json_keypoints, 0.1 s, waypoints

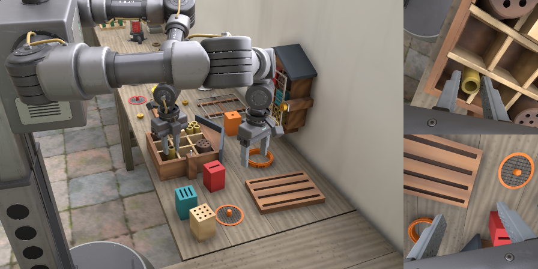R 581 -197 948, 0 0 -100, -87 -49 0, 74. L 363 -11 886, 0 0 -100, 93 37 0, 29. Base. Camera 231 -1013 1585, 19 82 -54, 97 -23 0
{"right": {"points": [581.4, -197.4, 1067.7, 622.5, -174.3, 947.6, 540.4, -220.7, 947.7]}, "left": {"points": [362.9, -10.4, 1005.8, 386.4, -1.5, 885.9, 340.4, -19.6, 885.7]}, "base": [0.0, 0.0, 0.000]}

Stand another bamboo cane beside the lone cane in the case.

{"right": {"points": [580.8, -196.5, 1067.7, 621.7, -173.0, 947.7, 540.0, -220.2, 947.7]}, "left": {"points": [363.8, -7.6, 1027.7, 387.3, 1.3, 907.8, 341.3, -16.7, 907.6]}, "base": [0.5, 0.0, 0.000]}
